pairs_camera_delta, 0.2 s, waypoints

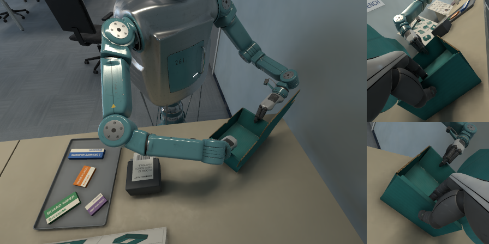R 169 127 697, 8 57 82, 74 -58 33, 0, tips 15 36 123, 17 56 124, 7 45 61. L 347 -11 799, -24 79 57, 65 -31 70, 0, tips 16 -40 120, 16 -63 125, 7 -45 63. Base. Camera 1464, 0 -62 -78

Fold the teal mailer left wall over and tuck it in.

R: position x=+2 y=+4 z=+7 rotation rx=+0.5 ry=+0.1 rz=+0.8 thumb thumb_x=+2 thumb_y=+10 thumb_z=-3 index index_x=+0 index_y=-6 index_z=-2 middle middle_x=+0 middle_y=+0 middle_z=+1 | L: position x=-2 y=+10 z=+13 rotation rx=-5.7 ry=-4.9 rz=+3.9 thumb thumb_x=+4 thumb_y=-24 thumb_z=-11 index index_x=+7 index_y=+34 index_z=-17 middle middle_x=+0 middle_y=+0 middle_z=+0 | base forward=+0 left=+0 turn_left=+0.0
